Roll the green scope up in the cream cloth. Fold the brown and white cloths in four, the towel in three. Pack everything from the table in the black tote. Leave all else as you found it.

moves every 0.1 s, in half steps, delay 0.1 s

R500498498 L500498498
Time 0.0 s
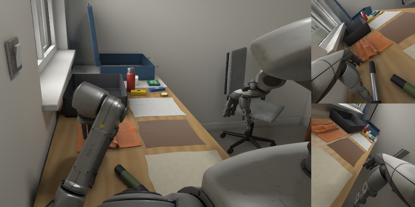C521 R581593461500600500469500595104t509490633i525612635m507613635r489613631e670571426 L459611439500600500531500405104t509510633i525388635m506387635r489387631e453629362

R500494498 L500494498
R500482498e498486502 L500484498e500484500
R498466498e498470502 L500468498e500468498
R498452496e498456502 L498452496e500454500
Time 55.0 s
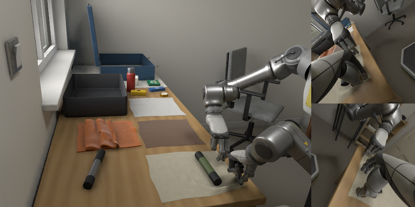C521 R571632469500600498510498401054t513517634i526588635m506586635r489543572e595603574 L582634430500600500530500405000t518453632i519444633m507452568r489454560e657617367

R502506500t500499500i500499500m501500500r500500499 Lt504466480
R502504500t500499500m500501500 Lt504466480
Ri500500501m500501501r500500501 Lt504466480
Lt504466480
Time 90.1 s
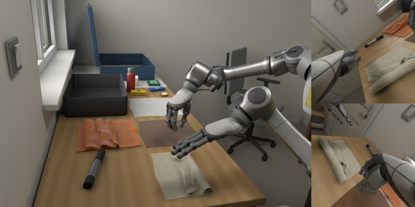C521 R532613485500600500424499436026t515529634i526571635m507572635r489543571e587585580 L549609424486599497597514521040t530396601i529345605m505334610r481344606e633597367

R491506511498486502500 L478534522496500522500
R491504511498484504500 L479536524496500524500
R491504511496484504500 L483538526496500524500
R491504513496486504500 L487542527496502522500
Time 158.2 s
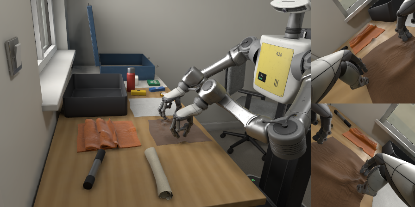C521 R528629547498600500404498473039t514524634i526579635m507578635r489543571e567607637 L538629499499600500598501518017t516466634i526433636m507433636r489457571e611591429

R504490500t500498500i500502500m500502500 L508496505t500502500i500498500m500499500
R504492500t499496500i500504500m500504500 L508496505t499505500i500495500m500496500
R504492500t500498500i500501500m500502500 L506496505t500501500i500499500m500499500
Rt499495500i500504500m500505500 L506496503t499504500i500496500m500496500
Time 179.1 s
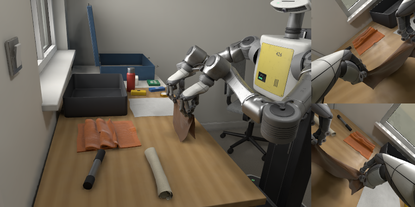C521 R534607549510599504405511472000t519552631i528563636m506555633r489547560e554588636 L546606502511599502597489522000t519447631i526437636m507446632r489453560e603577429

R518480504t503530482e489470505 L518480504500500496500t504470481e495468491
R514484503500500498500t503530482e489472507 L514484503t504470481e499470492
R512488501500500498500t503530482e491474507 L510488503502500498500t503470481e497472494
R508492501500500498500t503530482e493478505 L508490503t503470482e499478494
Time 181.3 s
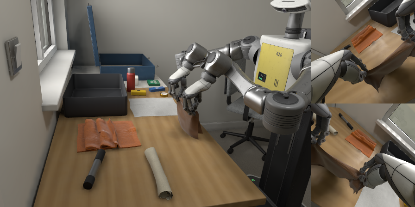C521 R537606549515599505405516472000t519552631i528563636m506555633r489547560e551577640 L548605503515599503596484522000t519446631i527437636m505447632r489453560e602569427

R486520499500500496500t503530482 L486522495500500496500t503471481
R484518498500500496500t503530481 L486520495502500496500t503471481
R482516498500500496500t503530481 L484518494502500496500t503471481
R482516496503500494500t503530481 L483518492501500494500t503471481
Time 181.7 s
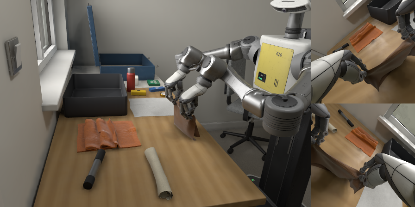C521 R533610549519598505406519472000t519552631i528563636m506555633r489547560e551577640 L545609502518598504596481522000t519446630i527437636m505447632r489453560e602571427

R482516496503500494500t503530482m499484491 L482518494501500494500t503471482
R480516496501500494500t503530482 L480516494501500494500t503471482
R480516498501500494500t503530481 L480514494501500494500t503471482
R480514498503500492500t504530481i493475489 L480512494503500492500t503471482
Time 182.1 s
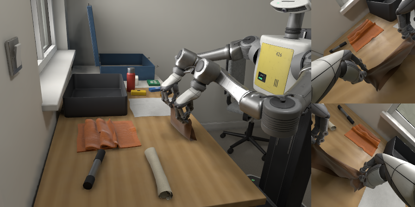C521 R529613548523597507407524472000t519552631i528563636m506555633r489547560e551578639 L541613500523597505595476521000t520445630i527437636m505447632r489453560e602572428

R480514498503502492500t504530481 L480514494503500492500t503471482
R478514496503500492500t504530482 L479514492501500492500t503471482
R478514496501500494500t504530481i496473488 L479514492501500492500t503471482
R480514498501500494500t504530481 L480514494501500494500t503471482
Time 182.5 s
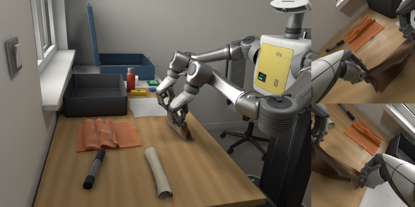C521 R525617547529595509409531473000t519552631i524565637m506555634r489547560e550579636 L537617499529595506593470521000t520445630i527437636m505447632r489453560e600573430

R480514498503500492500t504530481 L480514494501500494500t503471482
R480514496503500492500t504530481 L480514494503500492500t503471482
R478514496503500492500t504530481 L479514494503500492500t503471482
R480514496503500492500t504530482 L479516494501500492500t503471482
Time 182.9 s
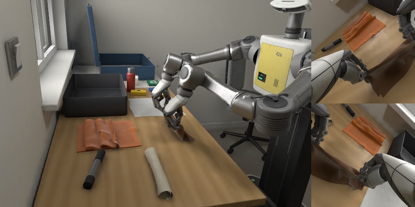C521 R521620546535593510411536473000t519552631i528563636m506555634r489547560e550579634 L533620498534594508591465520000t520445630i527437636m505447632r489453560e598573432

R478514496503502494500t504530482 L480514494501500492500t503471482
R480514496503502494500t504530481 L480514494501500492500t503471482
R480514496503500492500t504530481 L479514494503500492500t503471482
R478512496503500492500t504530482 L478514496501500492500t503471482
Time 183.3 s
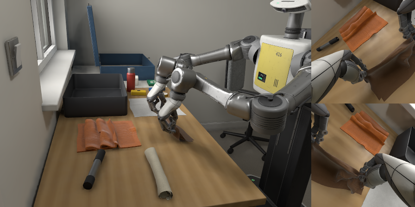C521 R516623545540591512413542474000t519552631i528563636m506556634r489547560e549579630 L528623497540591509589459520000t520445630i527437636m505447632r489453560e596574435

R478512496501500492500t504530482 L478512496501500492500t503471482
R478512496501500494500t504530482 L479512494501500492500t503471482
R478512496503500494500t504530482 L479512494503500492500t503471482i494525489
R478512496503500492500t504530482 L479512494501500494500t503471482
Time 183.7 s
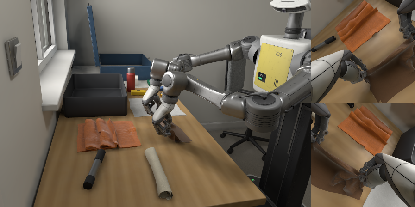C521 R511626544545588513416547475000t519552631i528563636m506556634r489547560e548579626 L523626496546588510586453519000t520445630i527437636m505447632r489453560e593574439

R478512496503500492500t504530482 L479512494501500494500t503471482
R478512496503500494500t504530482 L480512494501500492500t503471481
R480510496502500496500t504530482 L480510494501500494500t503471481
R484506498500500496500t504530482 L484508496500500496500t503471481
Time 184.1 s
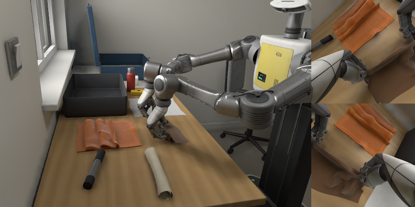C521 R507629543550585515418552475000t519552631i528563637m506556634r489547560e547578620 L519629495551585511583448519000t520445630i526436637m505447632r489453560e590574443

R488504499500502496500t504530482 L488506497500500496500t503471481
R492504499t504530482 L492504497t503471481
Rt504530482 L496502498t503471481
Rt504530482 Lt503471481
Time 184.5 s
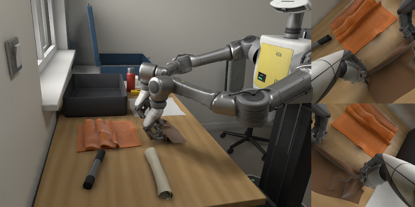C521 R504631542552584515420555476000t519552631i528563637m506556634r489547560e546578617 L516631494553584512582445519000t520445630i526436637m505447632r489453560e588574446

Rt504530482 Lt503471481
R502498502t504530482 Lt503471481
Rt503530482i493476489 Lt503472482
R496494500500500504500t502521488i494480491m499489493r500499502 L498494498500500504500t501481488i496520491m501508495r500501502
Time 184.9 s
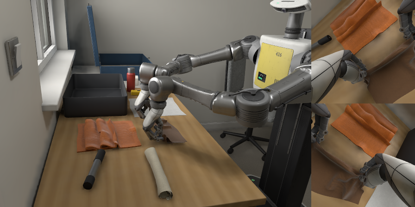C521 R504631542552584515419554476000t519552631i528563636m506556634r489547560e546578617 L516631494553584512582446519000t520445630i526436637m505447632r489453560e588574446

R492492499499498510500t500505498i494489496m500496498r500499505 L492492497499502510500t499497498i498513495m501502499r500501505
R484492496496498516500t497488503i495499499m501506501r500497509 L486492495496502516500t497514503i500503498m501491503r500504508e500496496
R478496496494500520500t498487504i498496499m501504502r500499506 L480496494496500518500t497514505i500505499m501492504r500503507e502498496
R474496495494500521500t497481504i498499498m501509501r500499505 L475496493496500522500t496520505i499503499m502487504r500501505e502500496
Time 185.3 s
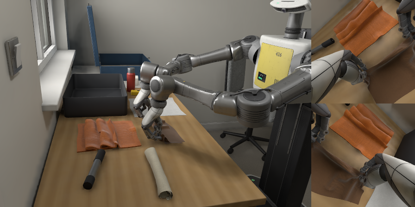C521 R501630541545588514416548475000t519551631i527564636m506558634r489544567e546578618 L513630493547588510586452519000t519447630i527434636m506447632r489456567e588573445

R475498493494500523500t498488503i498499499m501504501r500499503 L475498493496500524500t496520505i498504499m502488504r500500503
R480494494494498523500t499494500i500504500m500505500 L480494496496500524500t498513501i499497499m501492500
R486488497492494521500t499496500i500507501m500505500 L486488497496502522500i500493500m500494500r500500501
R492476497492490519500t499494499i501510500m500508499 L492478499496506522500t499505499i501489500m499494499
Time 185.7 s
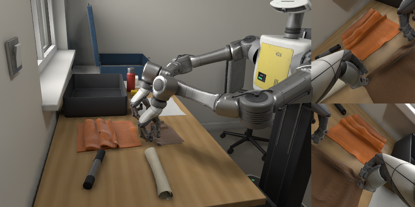C521 R496629540531594511410533472014t516534635i525564635m507566635r489543571e547579620 L508630492532594507592467520017t515468635i525437635m508432636r489457571e590574443

R496470498492488519500t499494500i500508500m500507500 L494468499496508522500i500491500m499495499
R500466500494486518500e500490522 L500464498496510522500i500495500
R502466504494484516500e501488526 L504462498498510520500m500498500
R509468509493484513500e505492533 L514466497498510516500
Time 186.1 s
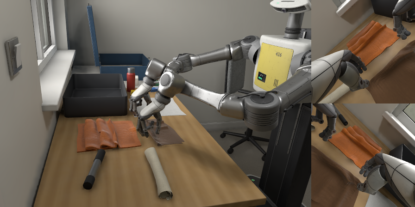C521 R494624540517598508409519462029t515528634i525573635m507573635r489543571e548578625 L506624492518598503597482515029t515472634i525427635m507427635r489457571e592573439

R518472518493486513500 L524472496499510514500
R524476522495490512500 L533478493499510512500
R526478525495492510500 L535480493499508510500
R528482525495492506500 L535482491499508506500
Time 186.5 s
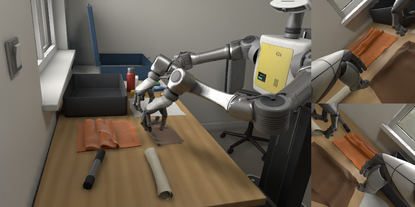C521 R497618543508600505412509454029t515528634i525573635m507573635r489543571e549577634 L510618490508600501599492508029t515472634i526427635m507426635r489457571e597573433

R527484527498492504500 L537486494500508504500
R527486527498494504500 L537484494501506506500
R527486527498494504500 L535486491501506506500
R528486525498494504500 L537488492500506504500
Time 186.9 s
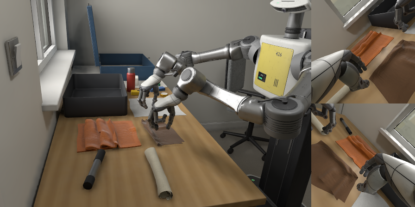C521 R502616549504600503414504449029t515528634i525573635m507573635r489543571e552577642 L517615489503600500600497503029t515472634i526427635m507426635r489457571e603573427

R528486525498494504500 L537488494500506502500
R524488524498496504500 L533488495500506502500
R522490520498496502500 L528490497500506502500e518490482
R517492516 L522492496500504502500
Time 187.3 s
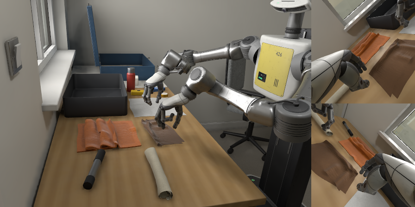C521 R507613554500600501416501446029t515528634i525573635m507573635r489543571e556577650 L524613488501600500600499499029t515472634i526427635m507426635r489457571e609572422

R513494511500498500500 L516494498
R507496507
L504498498
hold
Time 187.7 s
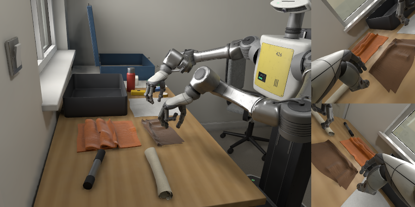C521 R509612555500600501417500445029t515528634i525573635m507573635r489543571e557576653 L526612487500600500600500498029t515472634i526427635m507426635r489457571e611571420

hold
R502498502500498500500 L501498506500508500500t500501500i500499500m500499500
R501498506500496500500 L499498512500516500500t500502500i500498500
R503498510500496500500 L498498518500524500500t500503500i500497500m500498500
R503496512500494502500 L498500522500528500500t500502500i500499500
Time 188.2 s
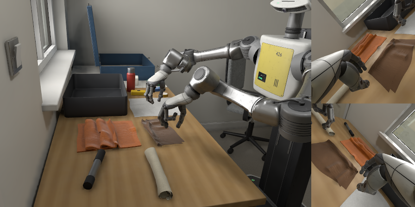C521 R508612556500600501417501444029t515528634i525574635m507573635r489543571e557576654 L526612488500600500600500492031t515473634i526426635m507425635r489457571e611571420

R503496512500494502500 L496500524500532502500t500503500i500497500m500497500
R503496514500494500500 L495502528502534502500t500501500i500499500m500498500
R501496512500494500500 L495502528502534500500t499504500i500496500m500496500
R501496512500494500500 L495504530500534500500t500502500i500499500m500499500
